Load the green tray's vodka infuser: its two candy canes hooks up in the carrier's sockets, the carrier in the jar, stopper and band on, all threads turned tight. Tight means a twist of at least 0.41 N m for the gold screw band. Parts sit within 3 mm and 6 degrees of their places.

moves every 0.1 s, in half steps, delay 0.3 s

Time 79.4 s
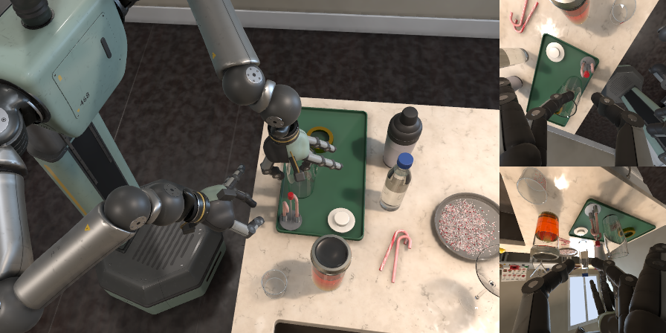C559 R486736361565571526463500593024t500479644i523600632m500521646r477600632e381711308 L506741382507600501401507484025t500522645i523397629m500479646r477398629e461648449

hold
R499498502
hold
hold
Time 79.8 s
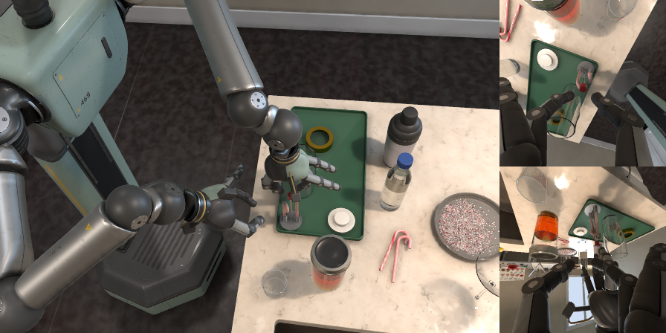C559 R486736362566571526463500593024t500479644i523600632m500521646r477600632e381711308 L506749381507600502401507489025t500522645i523397629m500479646r477398629e462652447

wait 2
R500498506 L500498506
L500498508
hold
R499498504
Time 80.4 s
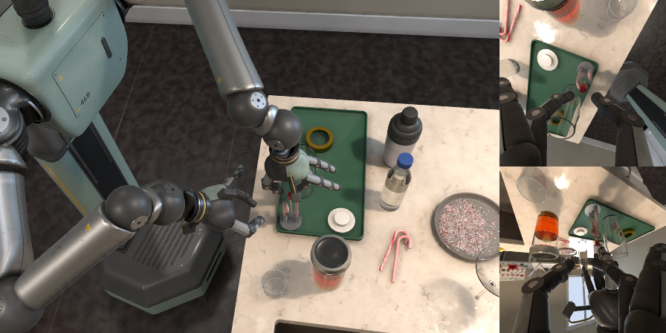C559 R486736362566571526464500593024t500479644i523600632m500521646r477600632e381711308 L506749381507600501401507489025t500522645i523397629m500479646r477398629e462651447

hold
hold
L499502502
L499508504
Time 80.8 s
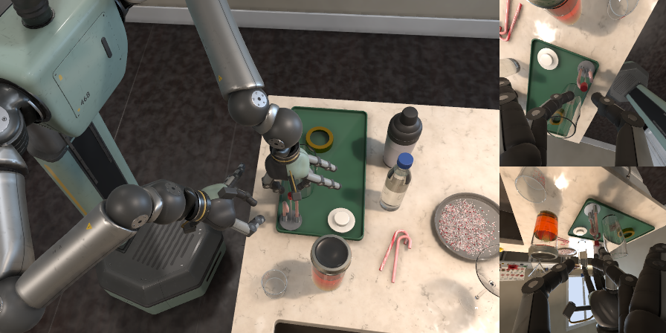C559 R486736362566571526463500593024t500479644i523600632m500521646r477600632e381711308 L506749381507600501401507489025t500522645i523397629m500479646r477398629e462651447

L499516504
L501522506500502498500
L501526504
L499522504
L499516504498500500500
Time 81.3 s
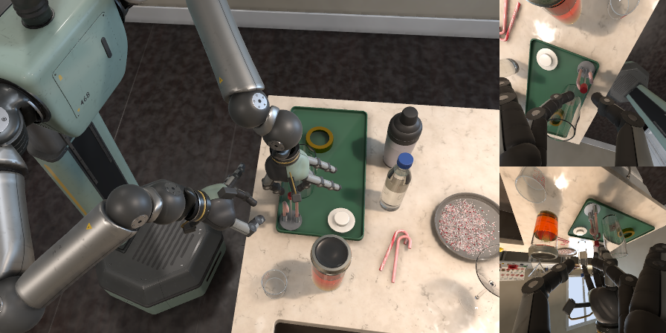C559 R486736362566571526463500593024t500479644i523600632m500521646r477600632e381711308 L506751381507600501401507489025t500522645i523397629m500479646r477398629e462652447

L499510504
hold
L499500502
hold
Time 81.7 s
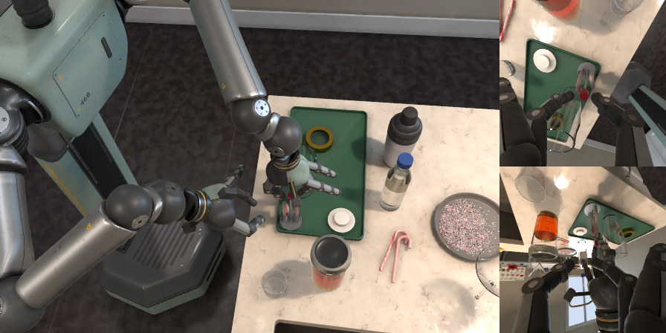C559 R486736362566571526463500593024t500479644i523600632m500521646r477600632e381711308 L506756382507600501401507489025t500522645i523397629m500479646r477398629e464655447

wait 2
Lt500496500m500504500
Lt500495500
Lm500504500
Lt500495500m500505500
Lt500495500
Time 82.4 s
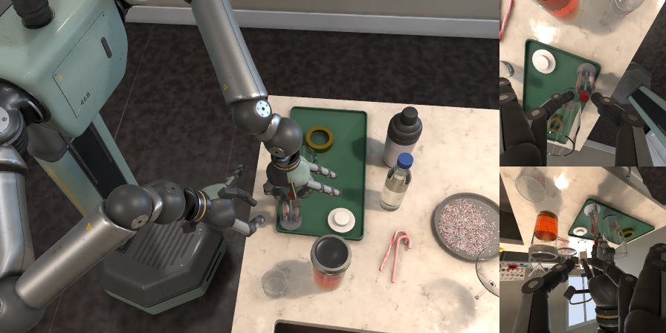C559 R486736362566571526463500593024t500479644i523600632m500521646r477600632e381711308 L506756381507600501401507489022t500521645i523397629m500481646r477398629e464655447

Lt500495500m500505500
Lt500495500m500505500
Lt500497499m500506498r500501501
Lt500492496i500503503m500513494r500505504
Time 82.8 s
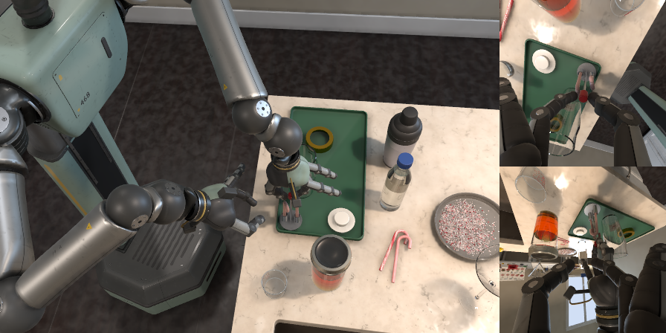C559 R486736362566571526463500593024t500479644i523600632m500521646r477600632e381711308 L506756381507600501401507489012t500516645i523397629m500486646r477398629e464655447

Lt500487494i500507506m500520490r500506505
Li500508506r500506505
Lt500487494i500507506m500520491r500506505
Li500506505r500507505
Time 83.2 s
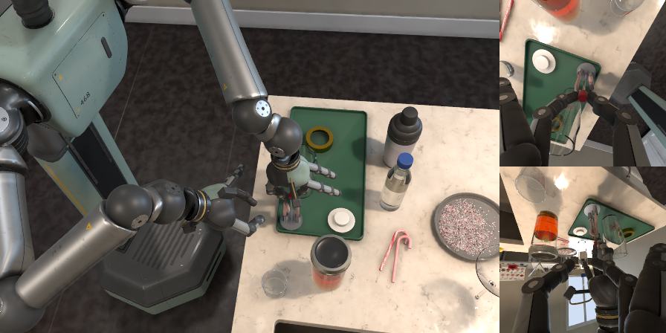C559 R486736362566571526463500593024t500479644i523600632m500521646r477600632e381711308 L506756381507600501401507489009t500514645i523398630m500487646r477399630e464655447

Li500507504r500507505
Li500505503r500507504
L497494505r500507504
L497490505r500507504
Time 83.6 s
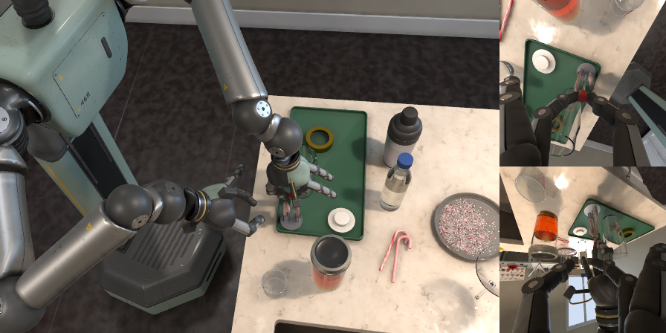C559 R486736362566571526463500593024t500479644i523600632m500521646r477600632e381711308 L506757381507600501401507489008t500514644i523407637m500488646r477408637e464655447

L499478502r500507504
L499464502r500507503
L499440504500496500500
L498422507500492500500
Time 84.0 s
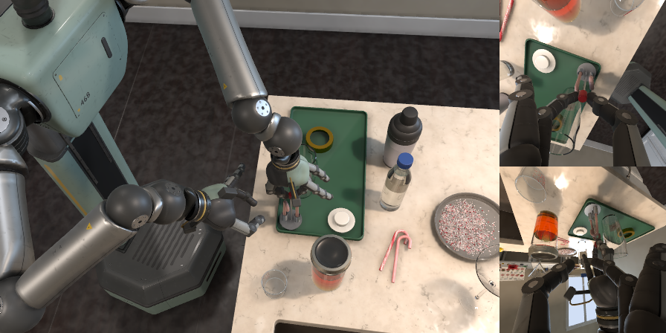C559 R486736362566571526463500593024t500479644i523600632m500521646r477600632e381711308 L506755382507600501401507489008t500514644i523416643m500488646r477416642e464654447

L498410509500490500500
L500406508500490500500
L500406508500490502500
L501408510500488502500
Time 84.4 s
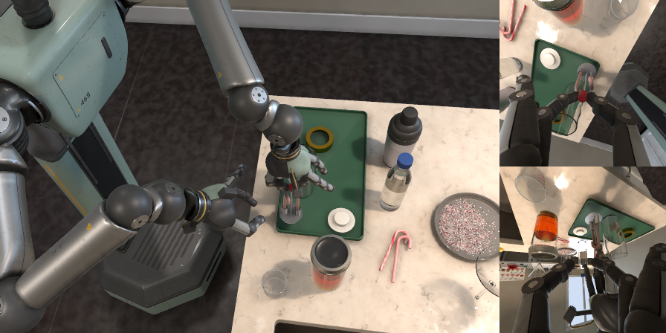C559 R486736362566571526463500593024t500479644i523600632m500521646r477600632e381711308 L506742382507600501401507486008t500514644i523416643m500488646r477422645e460646449

L502410516500488500500
L503412522500488500500
L508422539500486500500
L514436556500484500500
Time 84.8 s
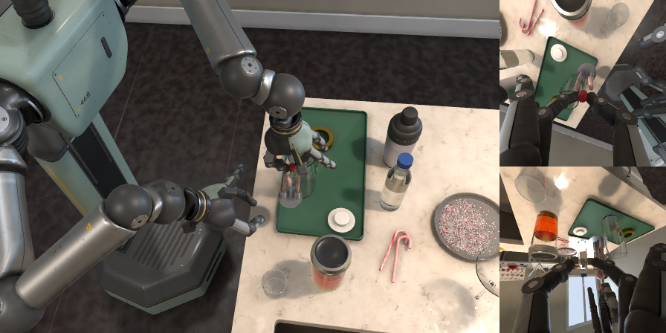C559 R486736362566571526463500593024t500479644i523600632m500521646r477600632e381711308 L507722383507600501403507477008t500514644i523416643m500488646r477422645e453639450

L520458573500484500500
L523484585500486502500
L519510574500486502500
L512528548500484500500
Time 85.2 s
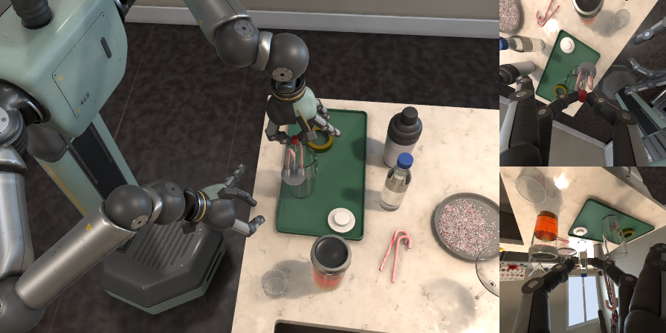C559 R486736362566571526463499593024t500479644i523600632m500521646r477600632e381711308 L509707390507600502405507468008t500514644i523416643m500488646r477422645e450634454

R498498500 L504530526502488500500
L498520509
L497510503
hold
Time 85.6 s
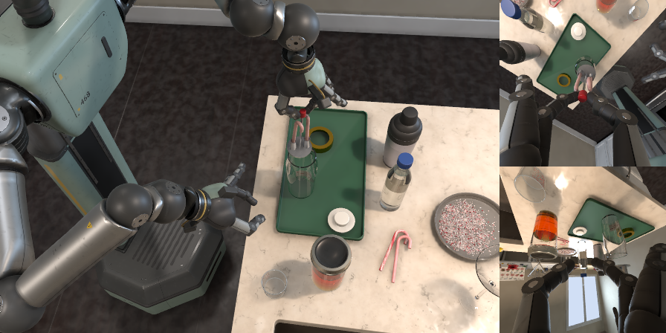C559 R487736362566571526463500593024t500479644i523600632m500521646r477600632e381711308 L514710405506600503410506456008t500514644i523416643m500488646r477422645e455630465

hold
hold
hold
L499500502
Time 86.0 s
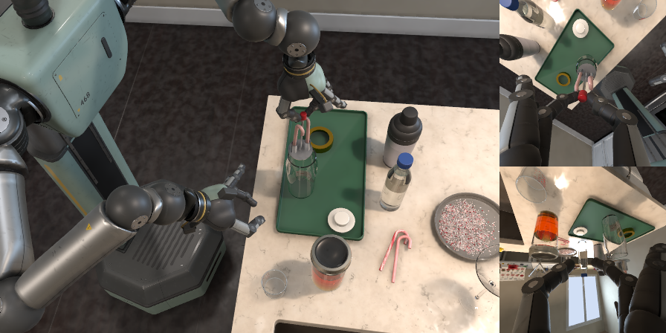C559 R486736362566571526464500593024t500479644i523600632m500521646r477600632e381711308 L514712405506600504411507456008t500514644i523416643m500488646r477422645e456631465

L498504500500500498500
L498508500
L499508502500498498500
L499508502
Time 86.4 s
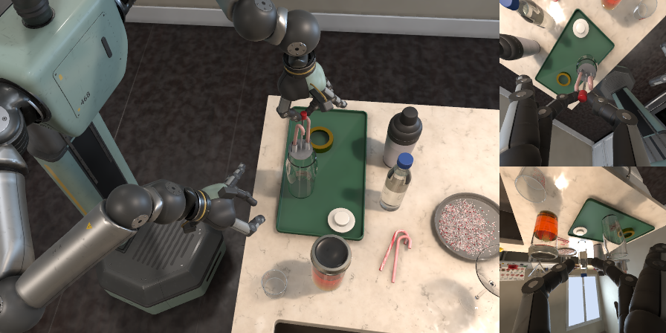C559 R486736362566571526463500593024t500479644i523600632m500521646r477600632e381711308 L514712406506600504411507456008t500514644i523416643m500488646r477422645e456631465

L499506502500500498500e514510497
L499506502e514510499
L499508502e508508498
L499510504
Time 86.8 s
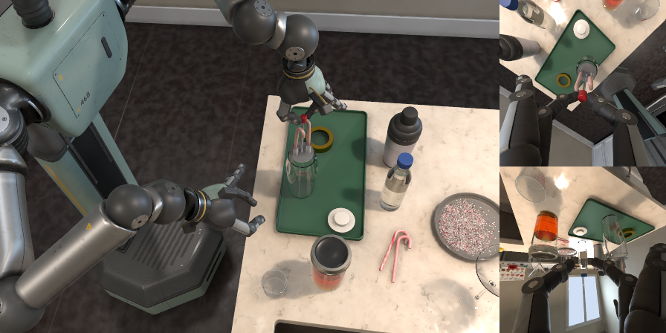C559 R486736362566571526463500593024t500479644i523600632m500521646r477600632e381711308 L514714405507600504411508455008t500514644i523416643m500488646r477422645e457632466

L499508504
L499506504
L497506505
L497504505
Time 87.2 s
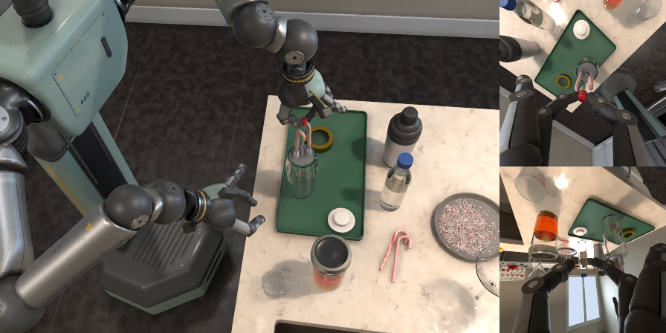C559 R486736362566571526463500593024t500479644i523600632m500521646r477600632e381711308 L514716405508600503411508455008t500514644i523416643m500488646r477422645e459633466

L499500502
hold
hold
L499504504
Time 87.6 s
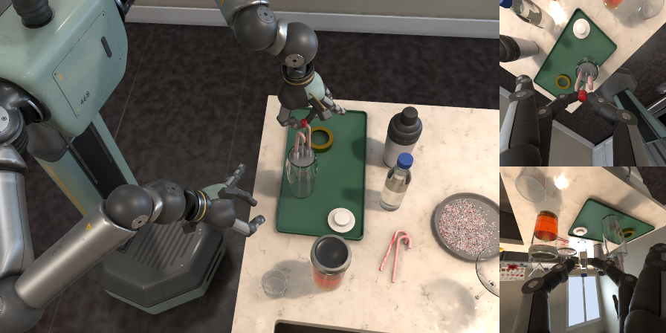C559 R486736362566571526463500593024t500479644i523600632m500521646r477600632e381711308 L514718405508600503411508455008t500514644i523416643m500488646r477422645e459633466

L499514504
L497526505
L497536503
L499546502
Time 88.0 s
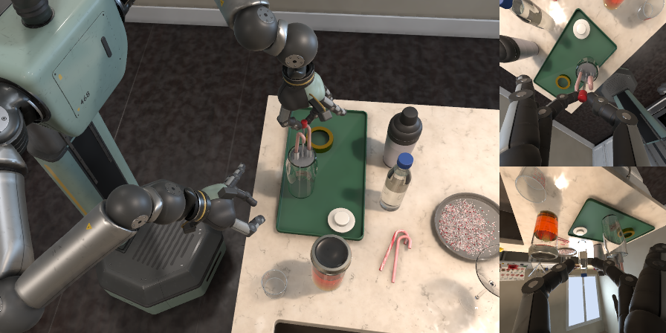C559 R486736362566571526463500593024t500479644i523600632m500521646r477600632e381711308 L514719405508600504411509455008t500514644i523416643m500488646r477422645e460634466

L499552502
L497556503
L499554502e529534499
L499554504e533540500
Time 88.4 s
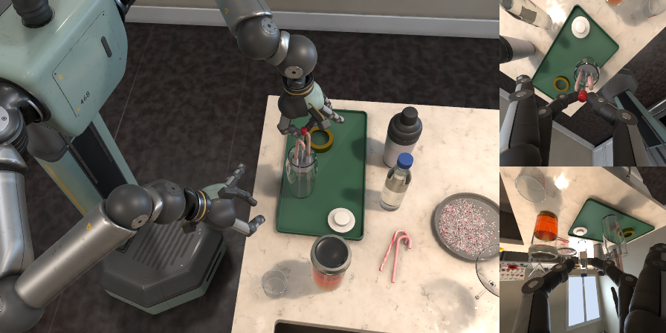C559 R486736362566571526463500593024t500479644i523600632m500521646r477600632e381711308 L514728405508600504411508455008t500514644i523416643m500488646r477422645e464637466

L499552504e528538497
L499548504
L496540501
L497530503
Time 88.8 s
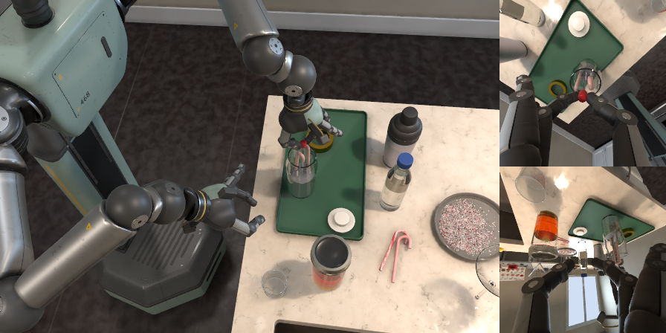C559 R486736362566571526463500593024t500479644i523600632m500521646r477600632e381711308 L514741405508600504411508455008t500514644i523416643m500488646r477422645e470644467

L497524503
L499518504
L499512502e512518497
L499508502e512520499
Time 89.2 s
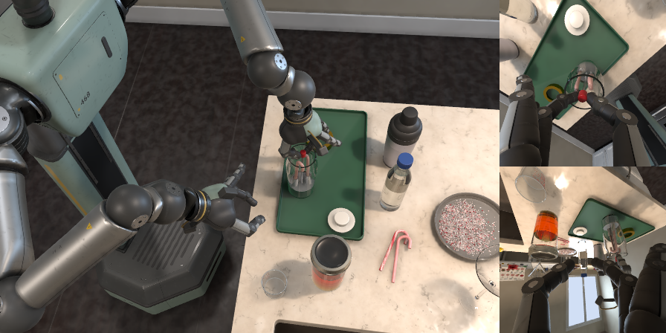C559 R486736362566571526463500593024t500479644i523600632m500521646r477600632e381711308 L514749405508600504411508455008t500514644i523416643m500488646r477422645e472647466

L499504504e510516499
L499500504
hold
hold
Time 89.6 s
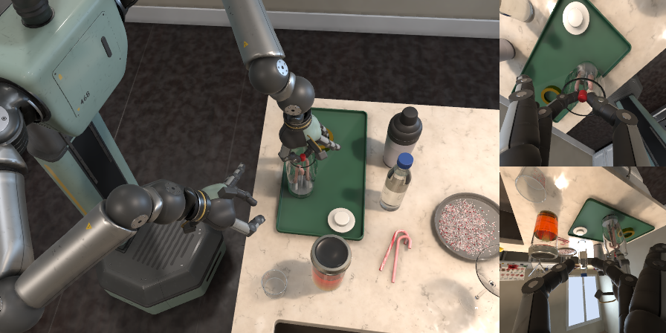C559 R486736362566571526463500593024t500479644i523600632m500521646r477600632e381711308 L514752405508600503411508455008t500514644i523416643m500488646r477422645e474650466

L499500502t500494498i500497499m500510496
Lt500499500i500499500m500501500
L499500504t500501500m500499500
Li500502501
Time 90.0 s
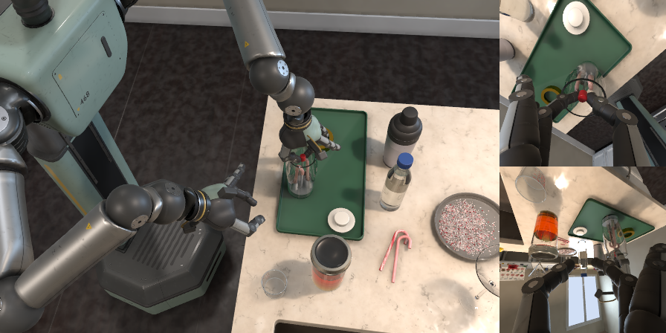C559 R486736362566571526463500593024t500479644i523600632m500521646r477600632e381711308 L514752405508600504411509455008t500514644i523416643m500488646r477422645e475651467

Lt500501500m500499500
Li500501500m500497500r500498499
Lt500503499i500496498m500495500r500496498
Lt500504499m500494500r500496498
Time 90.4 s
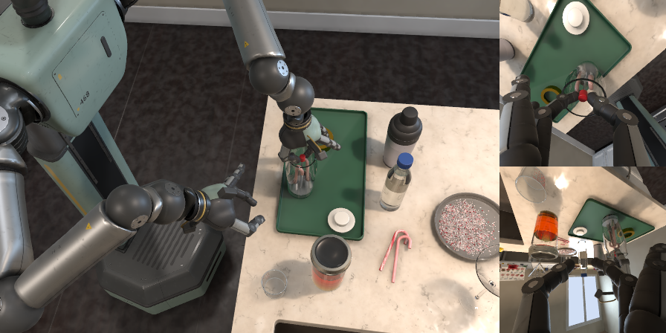C559 R486736362566571526463500593024t500479644i523600632m500521646r477600632e381711308 L514752405508600503411508455010t500515645i523416643m500488646r477422645e475651467

Lm500493500
Lt500504500m500492501
Lt500504501m500491502
Lm500491503
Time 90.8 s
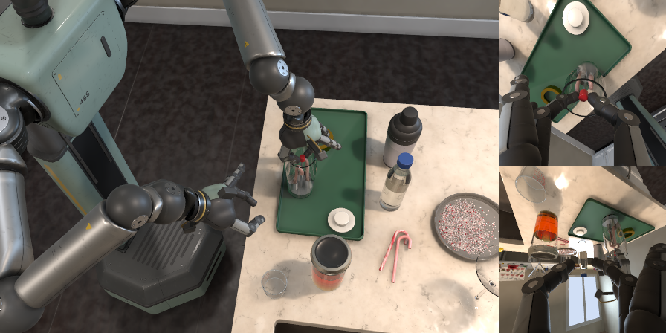C559 R486736362566571526463500593024t500479644i523600632m500521646r477600632e381711308 L514752405508600503411508455011t500516644i523413641m500488645r477419643e475651467

Lt500504502i500489492m500492503r500479486
Lt500501501i500485488m500499501r500480487
Lt500496499i500490492m500506498r500490494
L499500504t500498499i500496497m500503499r500499500
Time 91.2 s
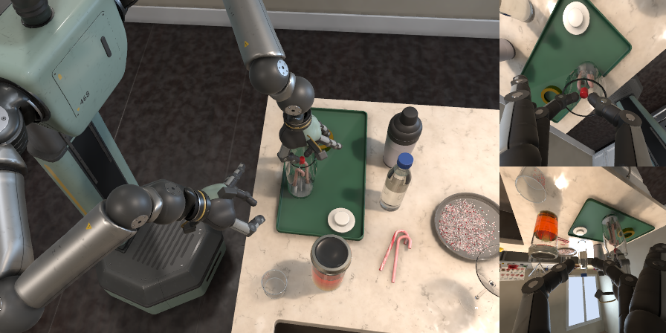C559 R486736362566571526463500593024t500479644i523600632m500521646r477600632e381711308 L514752405508600503411509455012t500517643i523413641m500487644r477417642e475651467

L499494504t500505500i500496497m500494501r500499500
L499474502t500514502i500493494m500483503r500497497
L499452502499494496500t500516502i500496496m500481503r500497497
L511450487496482491500t500512501i500496497r500496496
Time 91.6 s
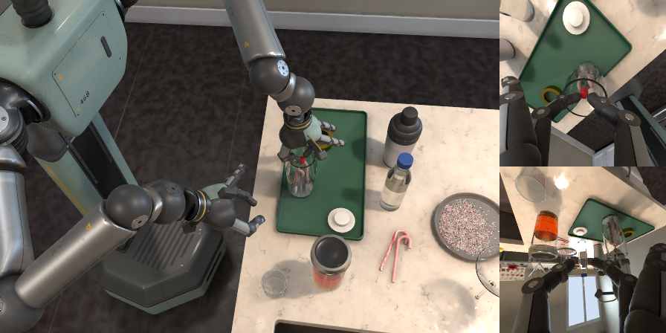C559 R487736362566571526463500593024t500479644i523600632m500521646r477600632e381711308 L514752405508600504411508455008t500516643i523404635m500490644r477401633e475651467

L532470463492464485500i500497497r500497498
L552490444491452482500i500497497e497546441
L562500433489452480500r500496496e496562425
L561510433487456481500r500498498e489568422
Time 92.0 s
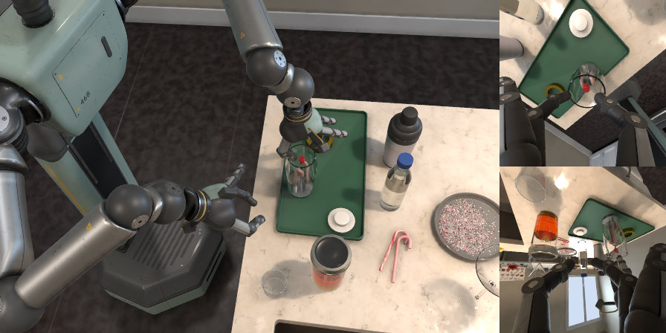C559 R486736362566571526463500593024t500479644i523600632m500521646r477600632e381711308 L516744403512599502416511447041t500530645i523399631m500471647r477401633e472649464

L559524438486456479500e486584421
L546546451484454479500
L531570466483456480500
L522588480481458480500e512584481
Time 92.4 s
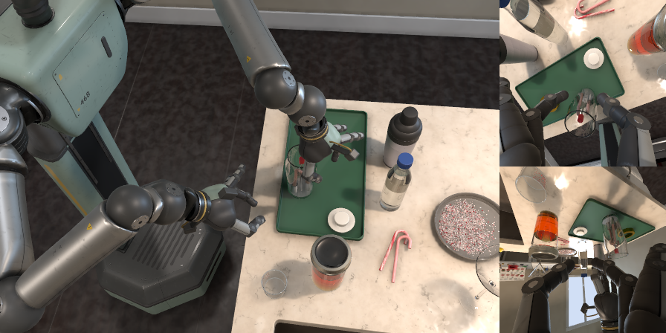C559 R487737362565571526464499593024t500479644i523600632m500521646r477600632e381711308 L530745388525597501442516420044t500532645i523397629m500470647r477398630e470663449

L512596491481462482500
L506594499482466484500
L501584498482472486500
L500562500487480491500
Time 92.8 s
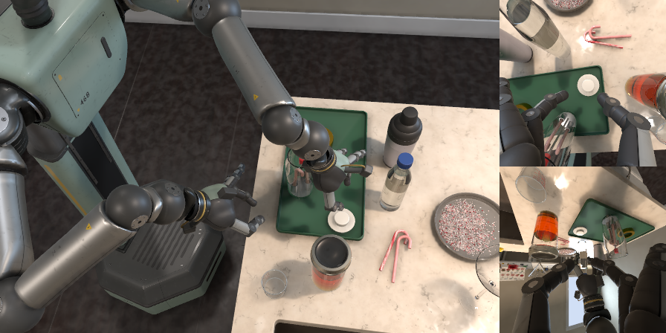C559 R486736362566571526464500593024t500479644i523600632m500521646r477600632e381711308 L536758380537593499469512405044t500532645i523397629m500470647r477398629e471676444

L496536501493488496500
L497514503
hold
L499498504500500498500
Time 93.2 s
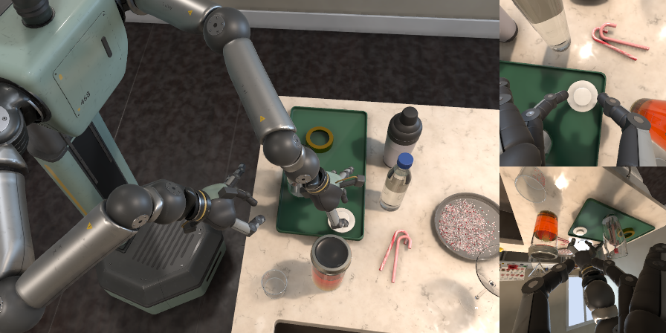C559 R486736362566571526463500593024t500479644i523600632m500521646r477600632e381711308 L538778379546589498493502400044t500532645i523397629m500470647r477398629e473689444

hold
hold
L497500505
L497504505
